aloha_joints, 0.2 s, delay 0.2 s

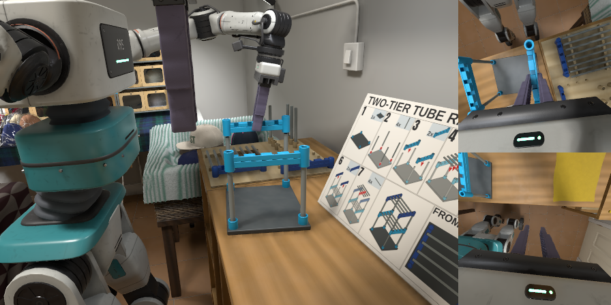R joints 143 80 -107 121 -63 115 -135, 300 -365 337, 0 0 -100, 1 -100 0, 30. L joints 105 27 -103 88 -66 91 56, 443 123 199, -22 0 -98, 4 100 -1, 17. Torso joints 383. Base. Camera 333 -706 406, 4 95 -32, 100 -6 -6
[1.831, 0.478, -1.803, 1.536, -1.152, 1.589, 0.970, 0.13, 2.492, 1.396, -1.872, 2.109, -1.104, 2.003, -2.355, 0.23, 0.383, 0.000, 0.000, 0.000]

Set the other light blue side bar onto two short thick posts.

[1.825, 0.472, -1.811, 1.534, -1.165, 1.582, 0.981, 0.00, 2.492, 1.396, -1.872, 2.109, -1.104, 2.003, -2.355, 0.23, 0.383, 0.000, 0.000, 0.000]
